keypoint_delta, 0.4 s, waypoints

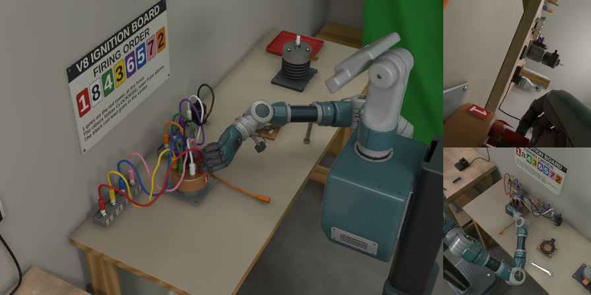R -62 1099 1249, -94 32 -7, 7 -1 -100, 2, tips 18 35 105, 18 59 108, 7 44 65, -10 40 58, -22 41 53. Base. Camera 1209, 0 64 77, 100 0 0

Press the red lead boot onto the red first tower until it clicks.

R501507504502503489502502498t502515493i503484490m500501498r500500500l500500500 B499500500
